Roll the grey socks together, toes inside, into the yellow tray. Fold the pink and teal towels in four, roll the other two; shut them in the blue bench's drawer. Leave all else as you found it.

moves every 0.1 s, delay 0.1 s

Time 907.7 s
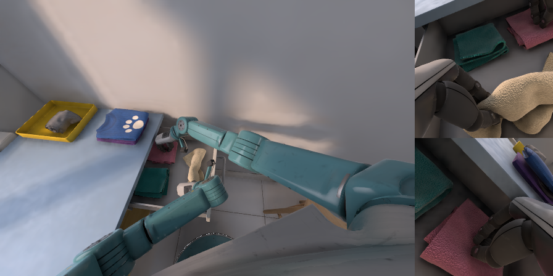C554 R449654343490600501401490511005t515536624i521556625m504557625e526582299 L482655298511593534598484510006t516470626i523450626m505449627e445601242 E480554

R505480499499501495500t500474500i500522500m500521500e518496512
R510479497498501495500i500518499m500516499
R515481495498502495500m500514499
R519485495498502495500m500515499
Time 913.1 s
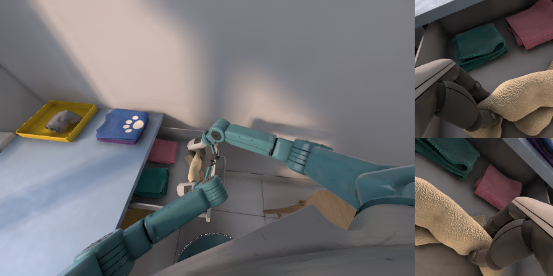C554 R487656335506600495403507525010t515530625i521554627m504556626e568590298 L482655298511593534598484510006t516470626i523450626m505449627e445601242 E480554

R500500500t500504499i500496499m500494500
Rm500493499
Rt500508498i499495498m500497498
R500500500t500514497i499492498m500497498
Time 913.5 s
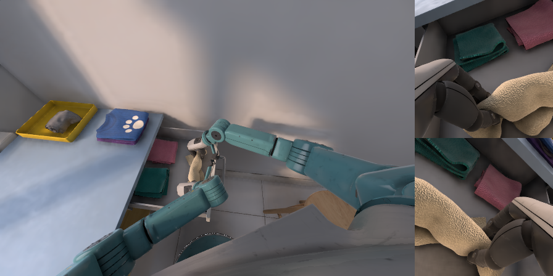C554 R487656335506600495403507525009t515529626i522552626m504552627e568590298 L482655298511593534598484510006t516470626i523450626m505449627e445601242 E480554

Rt501518495i499490496m500496497
Rt501519495i498488496m500494497
hold
hold
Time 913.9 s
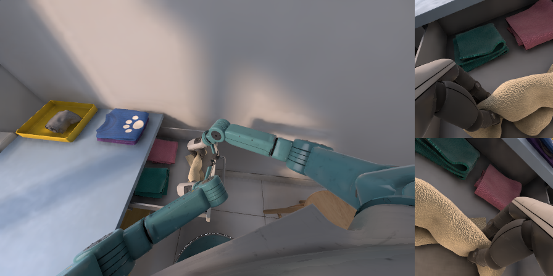C554 R487656335506600495403507525006t515530626i521551626m503552626e568590298 L482655298511593534598484510006t516470626i523450626m505449627e445601242 E480554

hold
hold
Rm501494497
R500499500
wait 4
R499499500
hold
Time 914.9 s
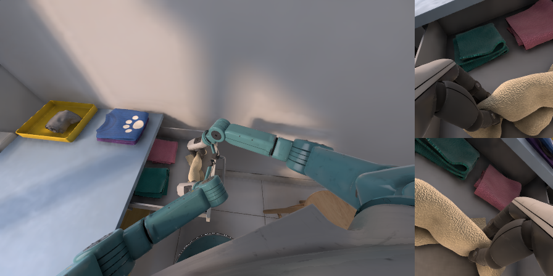C554 R487655335506600495403507525006t515531626i520552626m504552626e568590299 L482655298511593534598484510006t516470626i523450626m505449627e445601242 E480554

hold
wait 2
R500499500
hold
hold
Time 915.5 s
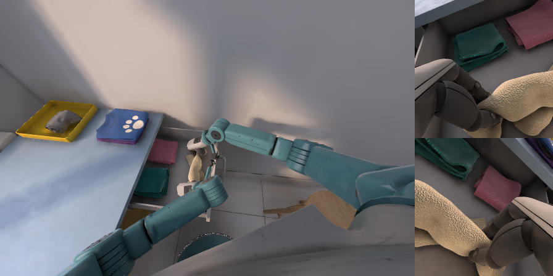C554 R487655335506600495403507525006t515531626i520552626m504552626e568590299 L482655298511593534598484510006t516470626i523450626m505449627e445601242 E480554

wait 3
R500492500499498499500 L500493500498502500500e495497506
R500485500498497498500 L500485500496504499500e490494512
R500482501498497497500 L500482500496506499500e489493512
R500483501499497497500 L500483500496506499500e490492512
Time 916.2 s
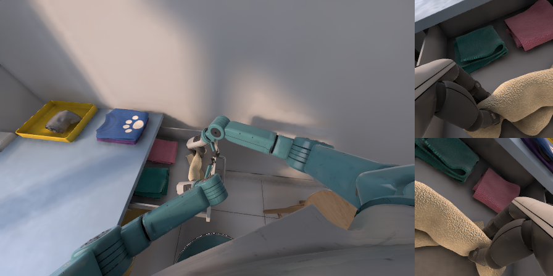C554 R487652335508600494403509523006t515531626i520552626m504552626e568588300 L482652298513594532598484507006t516470626i523450626m505449627e443600245 E480554

R500483501499497497500 L501482500496506499500e489489517
R500483501498497497500 L501482501496505499500e483476532
R500483501498497498500 L500483500496504499500e484473533
R501483501498497499500 L500483500496504500500m500507497e489475527
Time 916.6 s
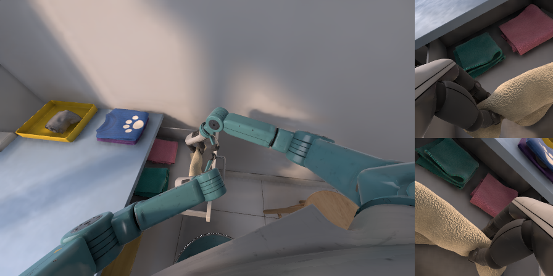C554 R487644336512599493403513518006t515531626i520552626m504552626e567585303 L483644298517595525599483500006t516470626i523450626m505449626e437594253 E480554

R502484501499498499500 L502484499497504500500e493478522
R501484502499498499500 L502483500497504500500e494478520
R501484502498498499500 L501483500497504500500t500480495e495480517
R501483501498498499500 L501483500497504500500i497511496e496481515
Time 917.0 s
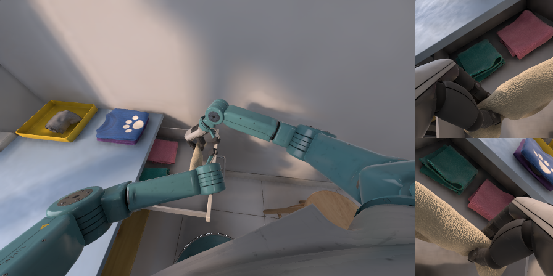C554 R488638336514599491402515515006t515531626i520552626m504552626e568582306 L483637298518596520598483495006t516470626i523450626m504450627e433584263 E480554

R502483501499498498500 L502484500497504500500t500480494e497481514
R501484501499498499500 L502485500497504500500t500480494m501507496e498483512
R500490501 L501490500e499489507
hold
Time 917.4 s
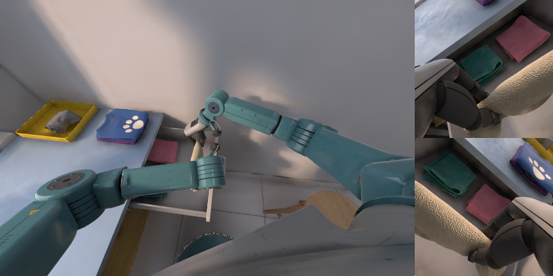C554 R488631337516598490402517512006t515531626i520551626m504552626e568579308 L484631297519597516598483491005t516470626i521449626m504450627e432576269 E480554

R500500500
hold
hold
R500503500500499499500 L500503500
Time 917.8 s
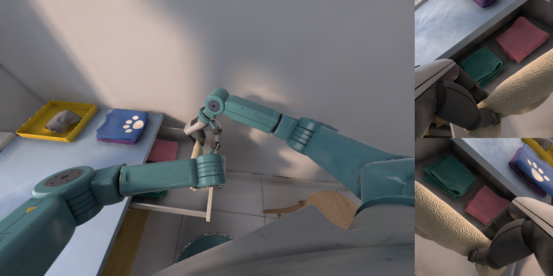C554 R488630337516598489402517511006t515531626i520551626m504552626e567579308 L484630297519597515598483489005t516470626i520449626m505450626e432575269 E480554

R500507500 L500507500e500508495
R500511500500500499500 L501511500499500499500e501513491
R501514500 L501514500499500498500e500515489
R501515500500500498500 L500515500e500512491
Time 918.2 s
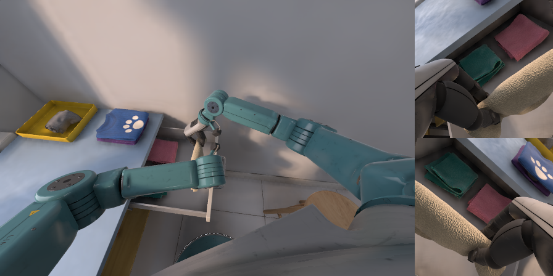C554 R488632337517598490402518511006t515531626i520551626m504552626e567580308 L484632297519597514598482490005t516470626i520449626m505450626e432578267 E480554

R500516500 L499515500500501499500e499511491
R497515500500500499500 L497515500499501499500
R494514500500500499500 L494514500
R491512501 L491512501500500499500
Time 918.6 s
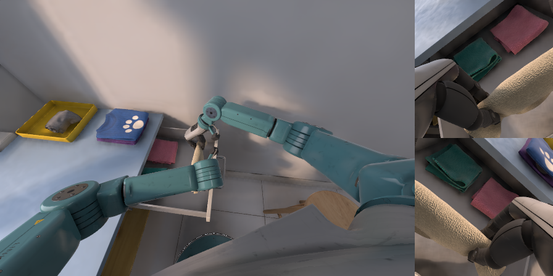C554 R488639337519598489403520511006t515531626i520551626m504552626e565582307 L484639297521597513597480489005t516470626i520449626m505450626e432583264 E480554

R490511502 L490511501
R489510501 L490511501
R489510501 L489511501500500501500
R488510502500500501500 L488510501
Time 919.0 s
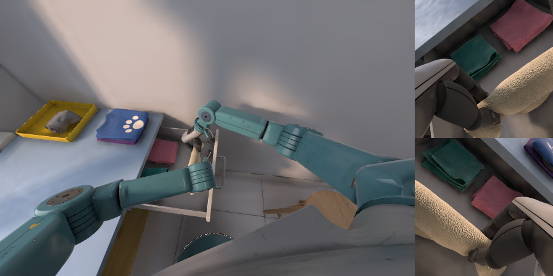C554 R484644337520597489403521511006t515531626i520551626m504552626e559583306 L480644298522597513597479489005t516470626i520449626m505450626e428584262 E480554

R487509501500500502500 L488508501500500501500
R488508501 L487508502501500502500
R488507501501500502500 L487508502
R487507502 L487508501500500502500
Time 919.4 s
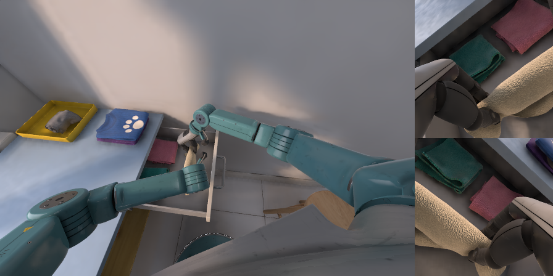C554 R479648338518598489402519511006t515531626i520551626m504552626e553584306 L474648298520597513598481489005t516470626i520449626m505450626e426585260 E480554

R487508501500500502500 L487507501500500502500
R486507501500500503500 L487506502500500503500
R487506502501500504500 L487506502501500504500
R487506502501500505500 L487506502501500504500e497497501
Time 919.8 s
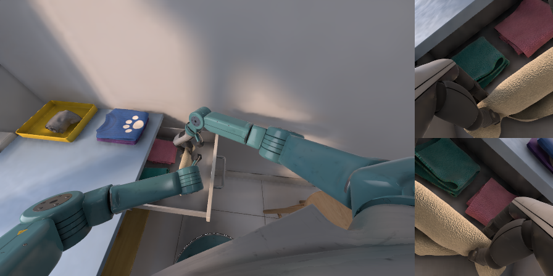C554 R473651338515598489402516511006t515531626i520551626m504552626e548584305 L469651299517598513598484489005t516470626i520449626m505450626e423585259 E480554

R487506501501500505500 L487506501500500504500e497497502
R489505501 L489505501500500504500
R492504501500500502500 L492504500500500503500
R496501501500500502500
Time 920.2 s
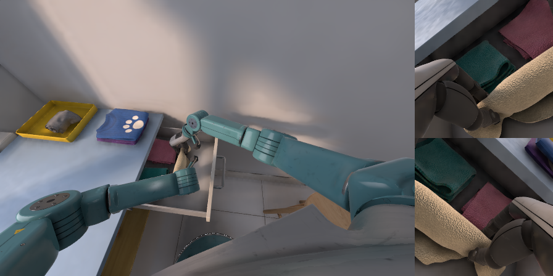C554 R468653339509599490401510511006t515531626i520552626m504552626e543585303 L463653300511598514599490489005t516469626i520449626m505449626e422584259 E480554

hold
hold
hold
R501496500500500502500 L501496500
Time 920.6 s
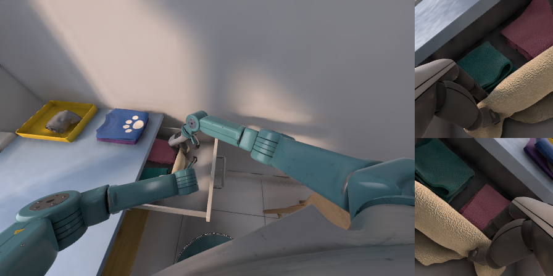C554 R467654339508599490401509511006t515531626i520552626m504552626e542585303 L462654300510599514599491489005t516469626i520449626m505449626e421584259 E480554

R503491500501500505500 L501491500
R505485500501500508500 L502485500
R505480499501500510500 L504481500
R507479499501500511500 L506479500
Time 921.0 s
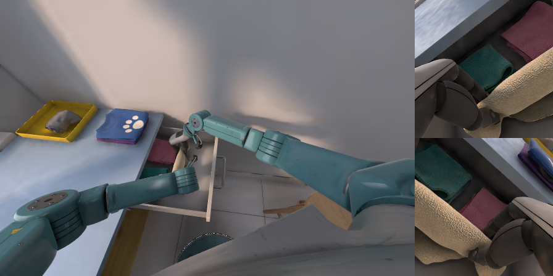C554 R467650339501600491401502511006t515531626i520552626m504552626e548586303 L463650300510598514599491489005t516469626i520449626m505449626e421583260 E480554

R509480499501500512500 L507479499
R512482499501500513500 L510481498
R514482499501500513500 L512482498501500500500e507495507
R515483499501500513500 L513483499e508493509
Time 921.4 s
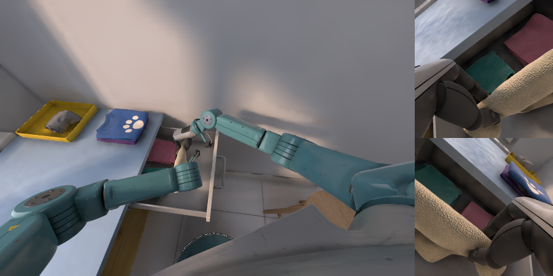C554 R470642339487599493401488511006t515531626i520552626m504552626e560588301 L465642299510598514599491489005t516469626i520449626m505449626e422582262 E480554

R515484499501500513500t501518495 L513483499501500500500e508487513
R516484498501500514500 L514484498e509482517
R516484498502500515500 L514484497501500501500e510479518
R517487498502499516500 L515485497e513480517
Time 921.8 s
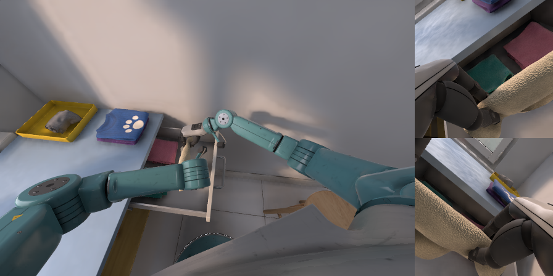C554 R476634338466594495406466511006t515532626i520553626m503553626e571591297 L472634299510598516599491489005t516469626i520449626m505449626e425577267 E480554

R518488498501499516500i500487495 L516486497501500501500e514481515
R515491498501500514500 L513490499e513486510
R510494499501500510500 L509493500e509491506
R505497500501500505500 L505497501
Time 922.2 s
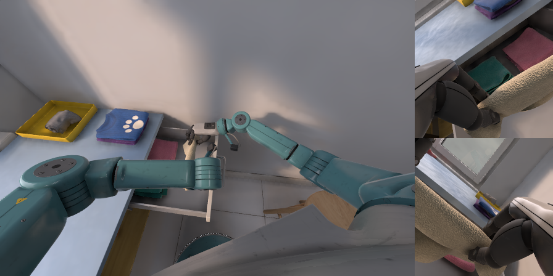C554 R483628337446584497416447509006t516532626i522553626m503553626e578594289 L478629298509598518599493489005t516469626i520449626m505449626e430569273 E480554

R502499500500500502500
hold
hold
hold
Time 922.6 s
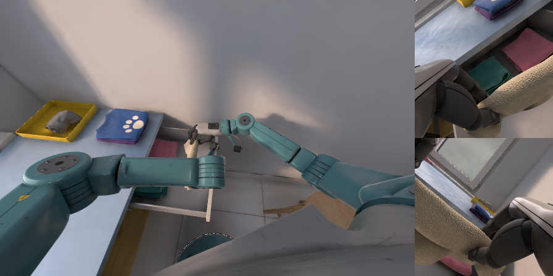C554 R484628337442582498419443509005t516532626i522553626m503553626e579595288 L479628298509598517599493489005t516469626i520449626m505449626e432568274 E480554

hold
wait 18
R500502500500500497500 L501502499
R501504500499500493500 L503504498500500499500
R502506500499500488500 L505508498499500498500e502508496
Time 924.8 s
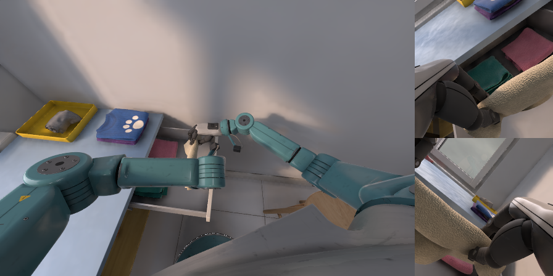C554 R484628337445583497417445509005t516532626i522552626m503553626e579594288 L479628298509598517599493489005t516469626i520449626m505449626e432568274 E480554

R503507500498500485500 L506511499498500498500e503512494
R503508499498500483500 L507512499498500497500e503512494
R504509499498500483500 L507512500499500497500e503511494
R504509500498500483500 L506512500499500497500e503511493
